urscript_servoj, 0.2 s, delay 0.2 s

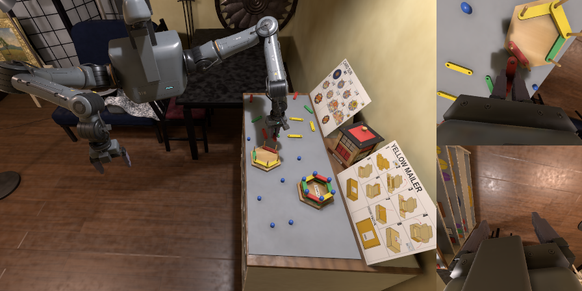R joints 132 38 -122 110 -75 29 156, 463 -222 278, 0 0 -100, 0 -100 0, 94. L joints -19 115 -9 109 -55 13 -73, 359 535 109, 0 0 -100, -14 -99 0, 17. Torso joints 524. Base. Camera 1121 44 1011, -65 16 -75, 28 96 -4
servoj([2.3048, 0.6586, -2.1363, 1.9166, -1.3093, 0.5007, 2.7314]) # right
rq_move(0) # right
servoj([-0.3331, 2.0060, -0.1628, 1.9037, -0.9527, 0.2235, -1.2706]) # left
rq_move(210) # left
set_torso([0.524])
set_base([0.000, 0.000, 0.0000])

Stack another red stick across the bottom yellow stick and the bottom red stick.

servoj([2.3045, 0.6600, -2.1358, 1.9182, -1.3086, 0.5010, 2.7323]) # right
servoj([-0.7234, 2.1566, 0.1440, 1.6996, -0.8602, 0.3405, -1.3390]) # left
rq_move(255) # left
set_base([0.000, 0.000, -0.0003])
